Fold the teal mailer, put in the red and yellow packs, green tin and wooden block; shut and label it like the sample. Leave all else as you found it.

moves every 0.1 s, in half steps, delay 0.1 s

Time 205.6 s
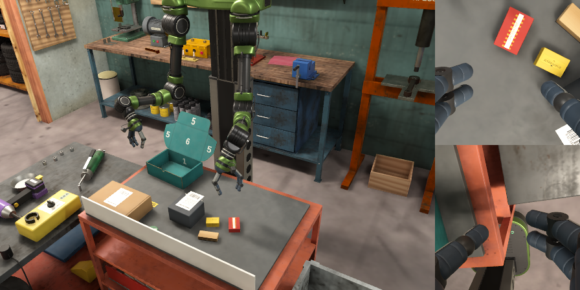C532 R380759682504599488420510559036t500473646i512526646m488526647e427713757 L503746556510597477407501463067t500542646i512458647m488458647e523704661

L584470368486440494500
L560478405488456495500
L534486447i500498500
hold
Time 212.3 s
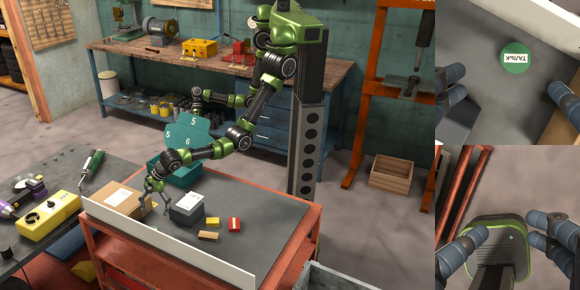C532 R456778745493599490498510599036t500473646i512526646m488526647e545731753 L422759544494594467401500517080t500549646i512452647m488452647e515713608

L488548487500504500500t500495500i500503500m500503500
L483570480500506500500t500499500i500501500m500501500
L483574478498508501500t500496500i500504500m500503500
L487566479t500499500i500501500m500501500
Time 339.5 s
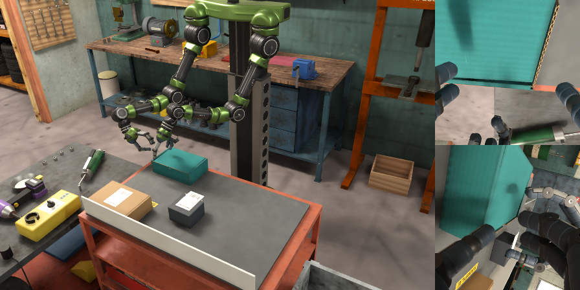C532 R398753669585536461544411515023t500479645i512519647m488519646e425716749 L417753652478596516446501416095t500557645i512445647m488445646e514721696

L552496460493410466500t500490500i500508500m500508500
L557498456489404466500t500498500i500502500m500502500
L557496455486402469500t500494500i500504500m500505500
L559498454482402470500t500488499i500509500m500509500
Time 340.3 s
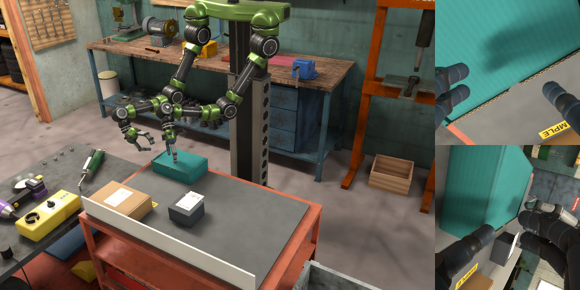C532 R398753669585536461544411515023t500479645i512519647m488519646e426716749 L433753638504600494539493408073t500545645i512455647m488455647e503714693

L562498457454438513500t500499500i500503500
R515496500505518490500 L564498458450448522500t500499500i500500499m500501500
R535496499514550472500 L564500458449454531500t500492499i500505500m500506500
R556494499525578452500t500502500i500498500m500499500 L564500457450454541500t500497500i500503500m500503500
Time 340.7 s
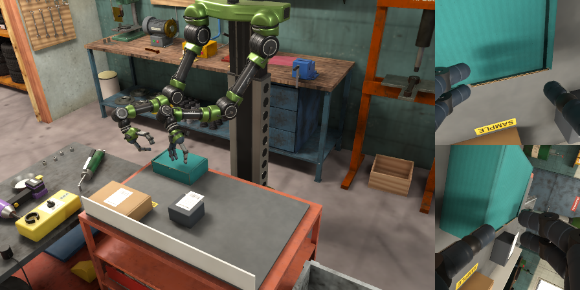C532 R398753669585535460543411514023t500479645i512519647m488519646e426717749 L443753631506596473571477433071t500545646i512456647m488456647e505715693

R569494499531596440500t500505499i500496499m500496499 L564500458453452549500t500492499i500507500m500506499
R573490498535600432500t500501500i500499500m500499500 L564500458456446558500t500484497i500514498m500513498
R574490495538600429500i500501500 L564500457461440567500t500498500i500501500m500502500
R573490493540598427500 L563502455464432577500t500491499i500507499m500508499
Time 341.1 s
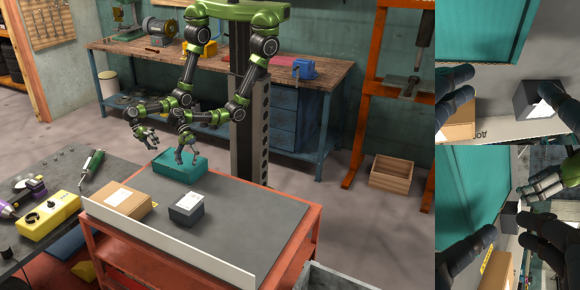C532 R407752668566522429516402485017t500482645i512516646m488517646e440726760 L452753624494586449590483461056t500536645i512463646m488463646e516722697

R573490493543596423500 L561502455466424584500t500505502i500499501m500499501
R573490493544592421500 L561502455470416589500t500501501i500502501m500502501
R573488491547590418500 L559500456472408591500m500500501
R573486491549586415500 L559500456474402588500t500498500i500501500m500501500
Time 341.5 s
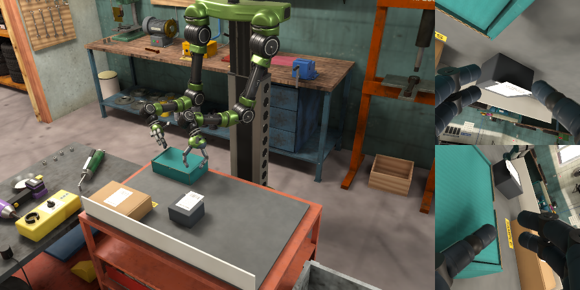C532 R418751666530521407464412468020t500481645i512518646m488518646e456731773 L461753616484568429598522499050t500533645i512466646m488467646e526727699

R570486490552582414500 L557500456476398581500t500491498i500506499m500505499
R568486491556580413500t500502500i500499500m500499500 L557500455477396572500t500499500i500502500m500501500
R568486489560576412500t500505498i500496499m500496499 L555500455480396563500t500490498i500509499m500508499
R570486488564572410500t500502500i500498500m500499500 L554500453478398551500t500499501i500503500m500502500
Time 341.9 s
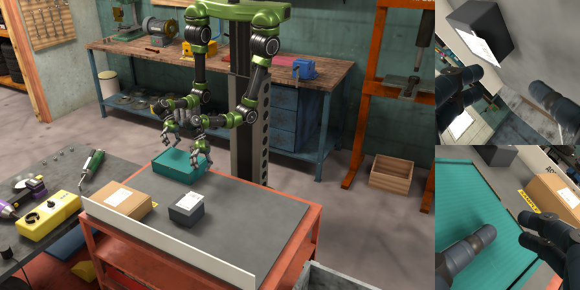C532 R428749664500541409417449477020t500481645i512518646m488518646e464732779 L471753608499553415566564539042t500529645i512470646m488469646e529727698

R567486487566570410500t500499500i500499500 L554498453479400538500t500495499i500504499m500504499
R567486485570566410500t500498501 L552498454476404524500t500488497i500510498m500510498
R565484486573564412500 L554498451476406510500t500500501i500501500m500500501
R565486486576560411500t500501500i500499500m500499500 L552500452472412503500t500494499i500506500m500505500
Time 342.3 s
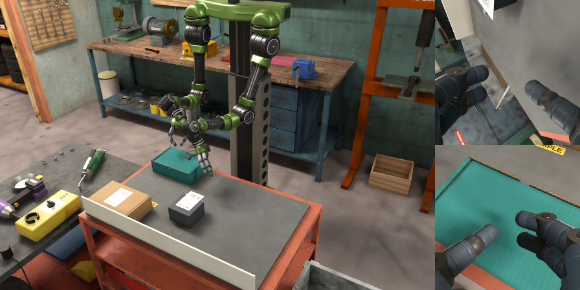C532 R439747662495572431400498505017t500482645i512516646m488516646e462732775 L480753600534546418521581555032t500524644i512475646m488474645e523724691

R565486486581556411500t500505498i500497499m500497499 L554500451466418498500t500504502i500499501m500500501
R553488487569544426500t500501500i500499500m500499500 L554500453451432505500t500500501i500502501m500504501
R536490493545528450500t500499501i500501501m500501501 L557500455434448517500t500496500i500503500m500503500
R519494500522514476500i500502501m500502501 L549500463435468521500t500500501i500501501m500502501
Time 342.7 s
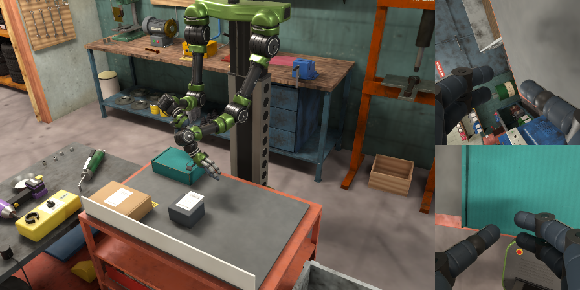C532 R449746660519592465416533542013t500485644i512515646m488515646e457730762 L489753593568533435497590543027t500522645i512478646m488477646e515716680

R508496504 L533498479453484517500t500495499i500504499m500504499
L517496493t500502501i500500501m500501500
hold
hold
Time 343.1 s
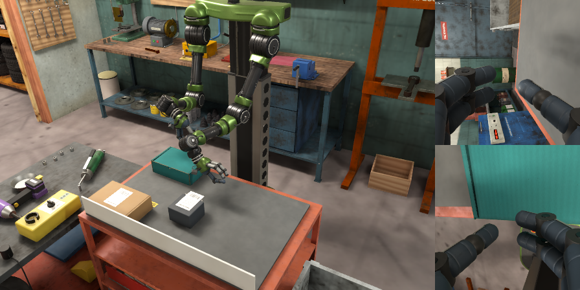C532 R451745660526592472422537551017t500482646i512516647m488516647e456729759 L495752588575522438484598514021t500519645i512481646m488481646e518718680

Li500499500m500499500
hold
hold
hold
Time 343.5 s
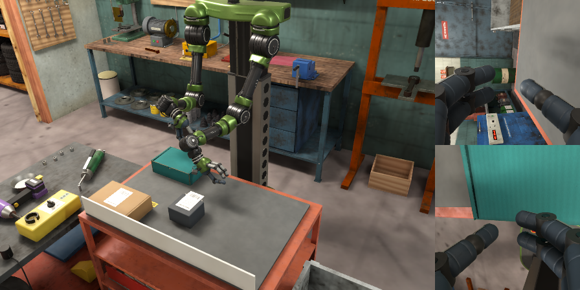C532 R451746660526592472422537551017t500482646i512516647m488516647e456729759 L495753588575521438484598513024t500521646i512480647m488480646e518718681

L501498504
hold
hold
B502499495
B509496481
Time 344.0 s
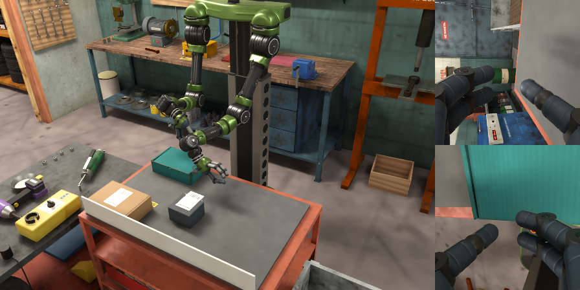C532 R451746660526592472422537551017t500482646i512516647m488516647e456729759 L495753588575521437484598513024t500521646i512479647m488480646e518718681

B519491462
B525488449
B527487446
B523489454
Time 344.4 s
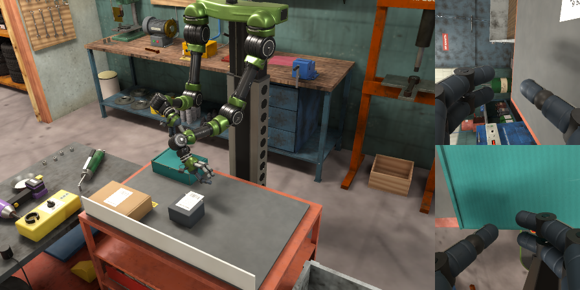C532 R436745663523593470427537557017t500482646i512516647m488516647e449729762 L474752588569521431484598515024t500521646i512479647m488480646e504718678

B515493470
hold
hold
hold
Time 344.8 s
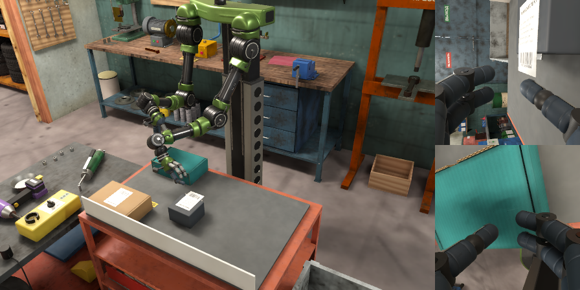C532 R418746669521592468433538564017t500482646i512516647m488516647e443729766 L448753590562521425487598516024t500521646i512479647m488480646e490718677

hold
hold
hold
hold
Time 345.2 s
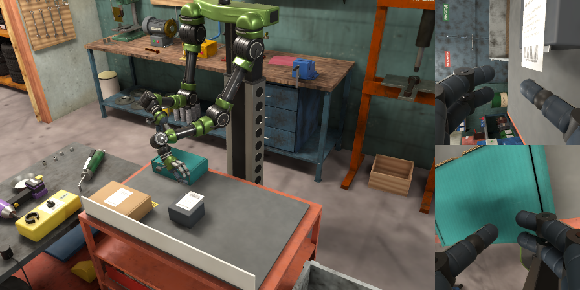C532 R421745669521592468433537564017t500482646i512516647m488516647e443729765 L451753590562521425486598516024t500521646i512479647m488480646e490718677

hold
hold
hold
hold
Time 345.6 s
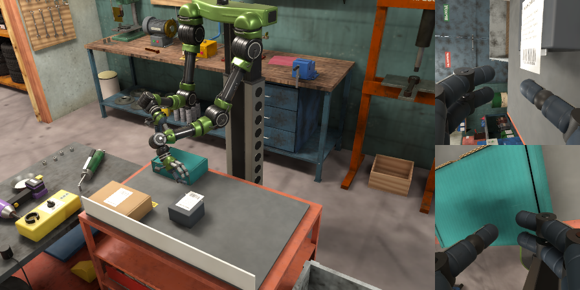C532 R420745669521592468433537564017t500482646i512516647m488516647e443729765 L450753590562521425486598516024t500521646i512479647m488480646e490718677

hold
R497482503 L494510508
R498470507 L491524511
R499484504 L495548506
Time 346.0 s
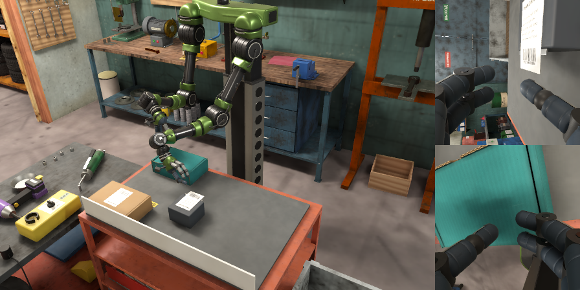C532 R420745669521592468433537564017t500482646i512516647m488516647e443729765 L450753590562521425486598516024t500521646i512479647m488480646e490718677

R502510499 L505562494
R503522497 L510554491
L508532493500500500500
R502506499
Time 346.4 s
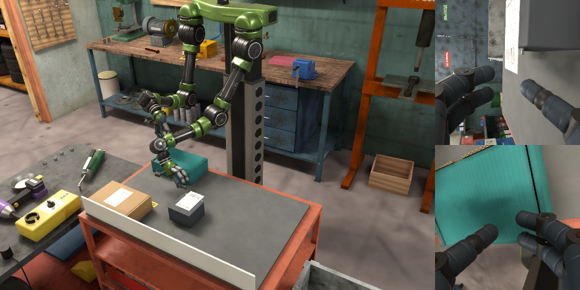C532 R420745669521592468433537564017t500482646i512516647m488516647e443729765 L450761590563521425487598516024t500521646i512479647m488480646e489717676

hold
hold
hold
hold
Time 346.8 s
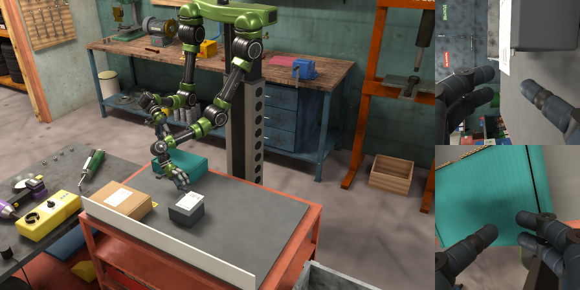C532 R420746668521592468433537564017t500482646i512516647m488516647e443729765 L450763590563521425486598516024t500521646i512479647m488480646e489717676

hold
hold
R501498502
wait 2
L512502486t500499500i500501500m500501500
R501500502 L524506469t500498500i500503500m500502500
L533508458t500496499i500503499
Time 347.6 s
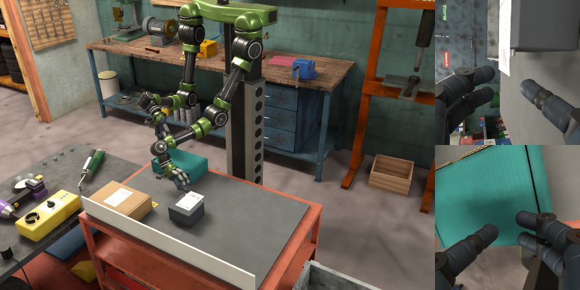C532 R420746669521592468433537564017t500482646i512516647m488516647e443729765 L451763589563521425486598516024t500521646i512480647m488480646e489717676

L533506460t500497500i500504500m500502500
L530504467t500497499i500502499
L522500476t500494498i500505499m500505499
L515500487t500499500i500501500m500501500
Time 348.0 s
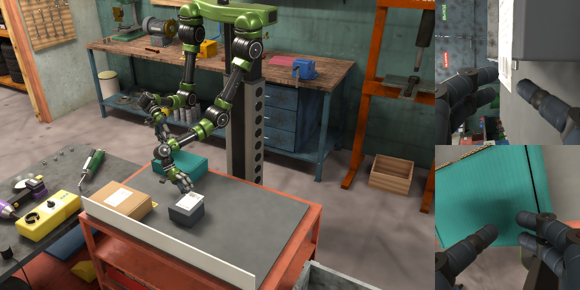C532 R420746668521592468433537564017t500482646i512516647m488516647e443729765 L456764582563521425486598516017t500517645i512483646m488482646e490716673

Lt500495499i500504499m500503499
L504498499t500503502i500499501m500500501
Lt500499501i500502501m500502501
Lt500499500i500501500m500501500
Lt500499500i500502500m500502500
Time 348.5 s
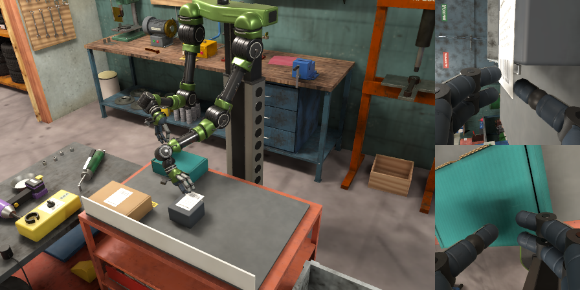C532 R420746669521592468433537564017t500482646i512516647m488516647e443729765 L457765581563521425487598516013t500515646i512485647m488485647e491717672

hold
Lt500498500i500503500m500503500
Li500501500m500501500
Lt500494498i500504499m500504499
Lt500499500i500501500m500501500
Lt500496499i500504499m500504499
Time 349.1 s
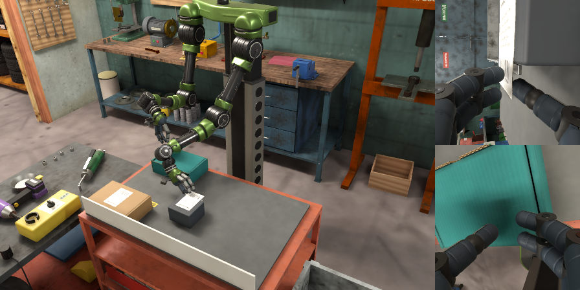C532 R420746668521592468433537564017t500482646i512516647m488516647e443729765 L457765581563521425486598516005t500511644i512489646m488488646e491717672

Lt500498501i500504500m500504500
Lt500497501i500504501m500504501
Lt500497501i500503501m500503501
Lt500497500i500499500m500504500
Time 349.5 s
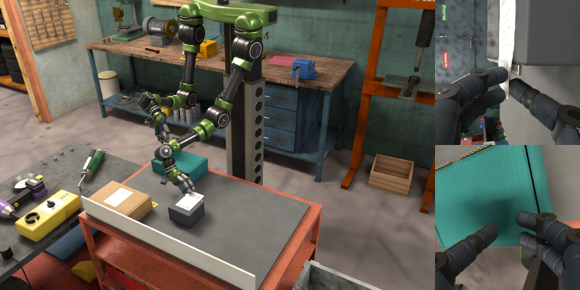C532 R420746669521592468433537564017t500482646i512516647m488516647e443729765 L457765581563521425486598516000t500508645i512492647m488492647e491717672

Lt500498499i500502499m500502499
Lt500493496i500506497m500505497
Lt500489494i500511495m500508496
hold
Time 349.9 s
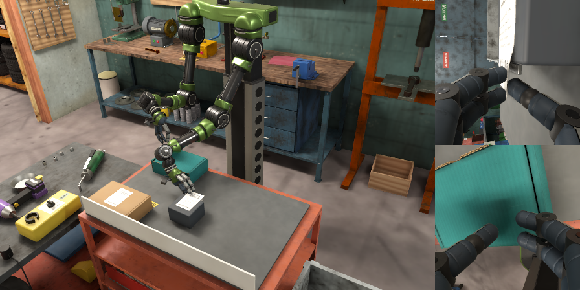C532 R420746668521592468433537564017t500482646i512516647m488516647e443729765 L457764581563521425486598516000t500507645i512492647m488493646e491717673

Lt500489495i500511496
R501498502 Lt500491496i500509497m500507497
hold
Lt500492496
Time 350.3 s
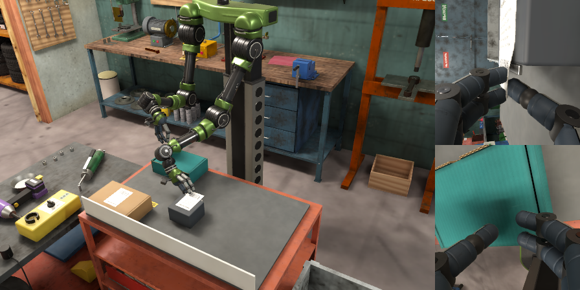C532 R420746668521592468433537564017t500482646i512516647m488516647e443729765 L457764581563521425486598516000t500506644i512493646m488493646e491717672

hold
Li500509496
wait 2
L501484502503500501500t500491496m500508497
L501470502503500503500
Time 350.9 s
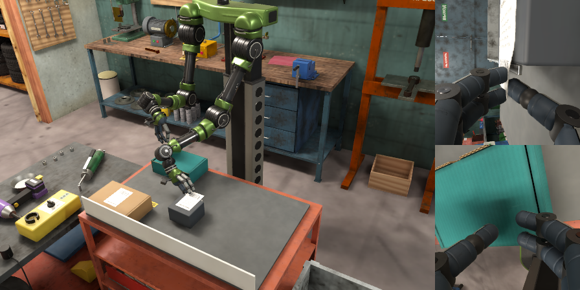C532 R420746668521592468433537564017t500482646i512516647m488516647e443729765 L457764581563521425486598516000t500506644i512493646m488493646e491717672

L501454502i500510496
L501444504503500503500t500490495m500509496
L502432506500500500500
L501422504
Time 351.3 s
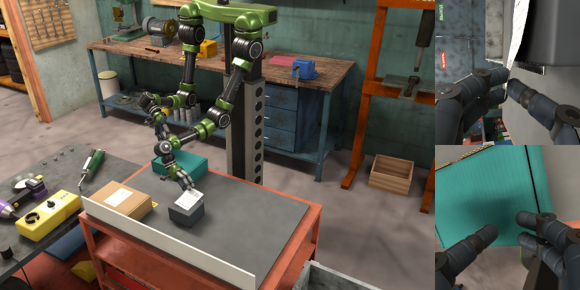C532 R420746668521592468433537564017t500482646i512516647m488516647e443729765 L457758581562523425485597518000t500506644i512494646m488493646e492717673

L503414501497500497500
L503416501
L503438501497498497500
L501464502
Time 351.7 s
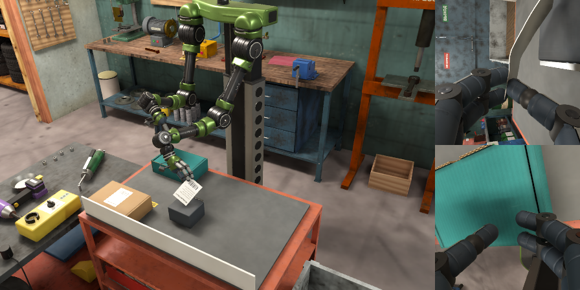C532 R420746668521592468433537564017t500482646i512516647m488516647e443729765 L457745581562522425486598517000t500506644i512494646m488493646e493718674

hold
hold
hold
hold
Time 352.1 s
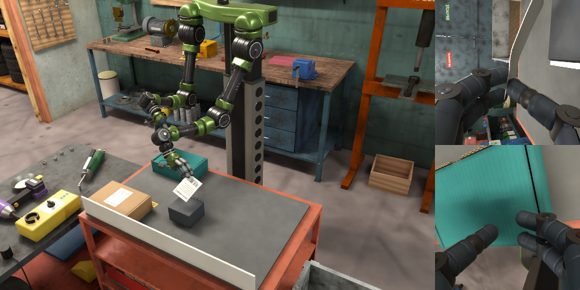C532 R420746668521592468433537564017t500482646i512516647m488516647e443729765 L457742581563521425486598516000t500506644i512494646m488493646e492718674

L497500524500532500500
L493502544500562500500
L492504566500588500500
L490500573498596501500
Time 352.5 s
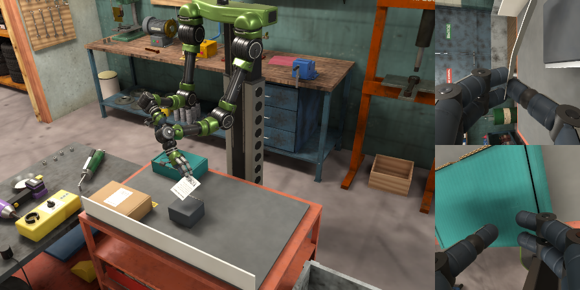C532 R420746668521592468433537564017t500482646i512516647m488516647e443729765 L456743584548522415490598519000t500506644i512494646m488493646e497722678

L490500573498600501500
L488502569498600501500
L488502567497600499500
L487502565498600501500
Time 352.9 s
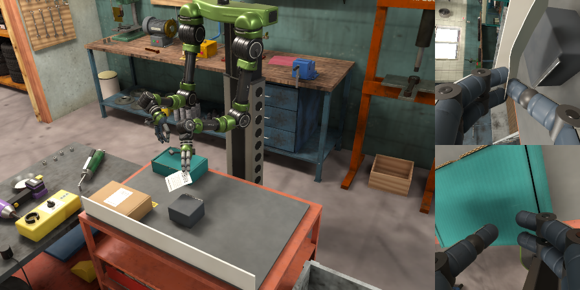C532 R420746669521592468433537564017t500482646i512516647m488516647e443729765 L453744595497522402500598522000t500506644i512494646m488493646e519731695

L487502565498600501500
L487500565498600501500
L487500563498602501500
L484500562498602501500
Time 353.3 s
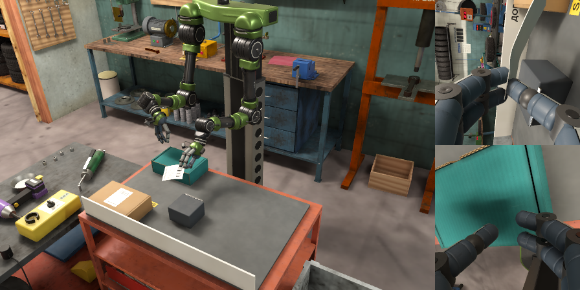C532 R420746668521592468433537564017t500482646i512516647m488516647e443729765 L449744605446522418511598519000t500506644i512494646m488493646e535732707

L482502560498602501500
L482502560498602501500
L480502561499602503500
L479500559499602503500
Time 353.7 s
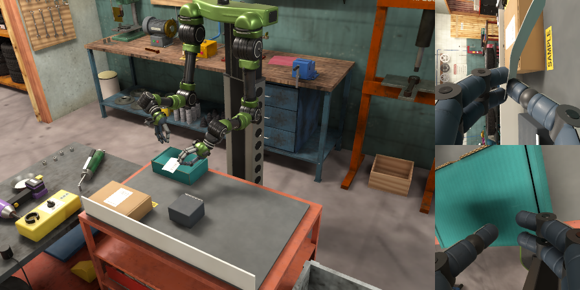C532 R420746668521592468433537564017t500482646i512516647m488516647e443729765 L445745615412522459520598510000t500506644i512494646m488493646e535732710

L479500559499602503500
L479500559498602501500
L477500560500602500500
L477500560500602500500
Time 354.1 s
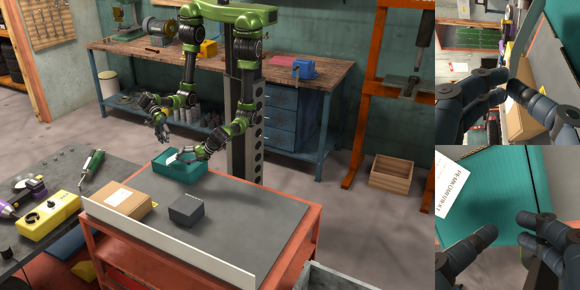C532 R420746668521592468433537564017t500482646i512516647m488516647e443729765 L441746626403521511521598498000t500506644i512494646m488493646e529732699

L475500558500602500500
L476500556500596500500
L482500542500570500500
L490498526500540500500
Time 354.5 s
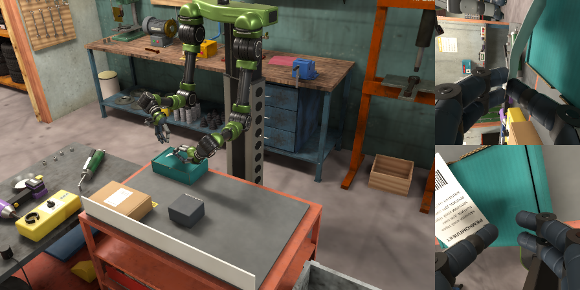C532 R420746668521592468433537564017t500482646i512516647m488516647e443729765 L438746636423521560517598488000t500506644i512494646m488493646e520729682

L497498511
hold
hold
hold
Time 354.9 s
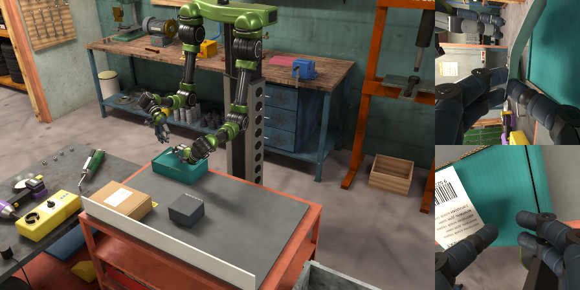C532 R420746668521592468433537564017t500482646i512516647m488516647e443729765 L437746638430521569515598486000t500506644i512494646m488493646e516727677

hold
hold
L499500503
L499500503
hold
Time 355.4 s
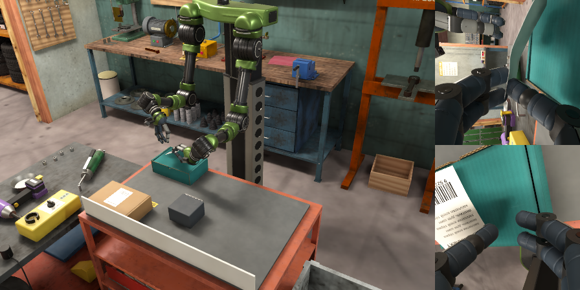C532 R420746668521592468433537564017t500482646i512516647m488516647e443729765 L437746638430521568515598486000t500506644i512494646m488493646e516727677

hold
L501500502
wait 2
R526508481 L501516502
R549518461 L499532503497500499500
R568526445 L499542503493500492500
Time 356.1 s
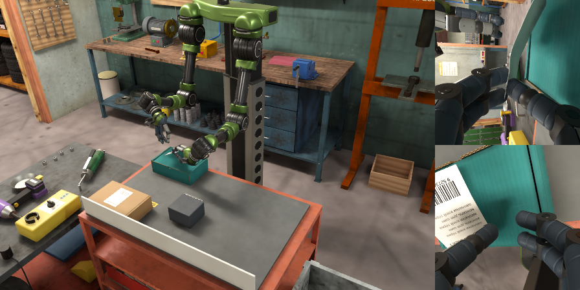C532 R421746667521592468433537564017t500482646i512516647m488516647e443729765 L437748638430521568515598486000t500506644i512494646m488493646e516727677

R577528438 L501544502484500484500
R579528437500498500500 L503538503475500474500
R573528441 L504534505469500470500
R554520460 L503520503476500476500t500491496m500510495
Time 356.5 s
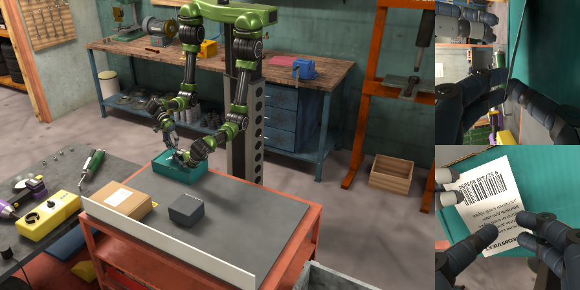C532 R433751657521593469432537564017t500482646i512516647m488516647e445728762 L437755638432533566524595478000t500506644i512494646m488493646e516727678

L503510503
hold
hold
hold
